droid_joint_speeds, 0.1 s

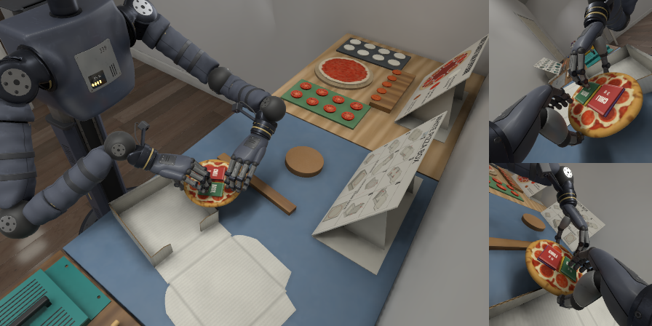R joints 23 35 -37 131 19 -69 31, 492 -87 108, 33 16 -93, 84 41 36, 63, tips 15 8 124, 21 85 125, 4 85 126, -13 86 122, -28 88 109. L joints 53 15 -40 70 90 -75 -59, 588 -13 111, 1 -35 -94, 1 94 -35, 62, tips 15 -8 124, 21 -85 126, 4 -86 125, -12 -86 122, -28 -88 109. Torso joints 719. Base. Camera 895 -549 821, -33 61 -72, 87 50 3

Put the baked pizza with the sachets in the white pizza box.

[0.00, 0.00, 0.00, 0.02, -0.01, -0.01, 0.00, 0.50, 0.000, 0.000, 0.000, 0.000, 0.000, 0.000, 0.000, 0.000, 0.000, 0.000, 0.000, 0.000, 0.000, 0.000, 0.000, -0.01, 0.01, 0.00, 0.03, 0.00, 0.00, 0.01, 0.50, 0.000, 0.000, 0.000, 0.000, 0.000, 0.000, 0.000, 0.000, 0.000, 0.000, 0.000, 0.000, 0.000, 0.000, 0.000, 0.000, -0.026, 0.000, -0.13]
